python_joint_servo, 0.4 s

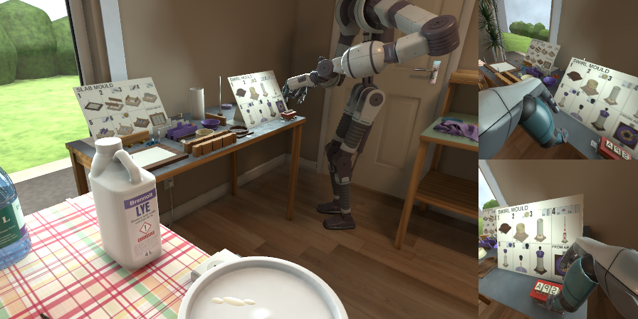R joints 5 29 -58 131 -33 -77 116, 385 35 868, 40 53 -75, 80 -60 0, 46, tips 21 12 153, 21 103 154, 9 55 93. L joints -34 75 8 129 45 -19 70, 441 309 955, 10 -64 -76, -99 -15 -1, 25, tips 22 -26 153, 22 -89 155, 9 -54 93. Torso joints 566. Base. Camera 709 1972 1304, 0 -92 -40, -100 0 1
right.servo_j([0.086, 0.509, -1.020, 2.294, -0.575, -1.345, 2.031])
right.gripper.move(0.046)
right.move_thumb(0.021, 0.012, 0.153)
right.move_index(0.021, 0.103, 0.154)
right.move_middle(0.009, 0.055, 0.093)
left.servo_j([-0.595, 1.311, 0.140, 2.246, 0.789, -0.338, 1.218])
left.gripper.move(0.025)
left.move_thumb(0.022, -0.026, 0.153)
left.move_index(0.022, -0.089, 0.155)
left.move_middle(0.009, -0.054, 0.093)
torso.move(0.566)
base.move(0.000, 0.000, 0.000)

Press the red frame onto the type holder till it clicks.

right.servo_j([0.065, 0.678, -1.009, 2.445, -0.493, -1.293, 2.011])
right.move_thumb(0.021, 0.013, 0.153)
left.servo_j([-0.599, 1.311, 0.145, 2.246, 0.790, -0.337, 1.218])
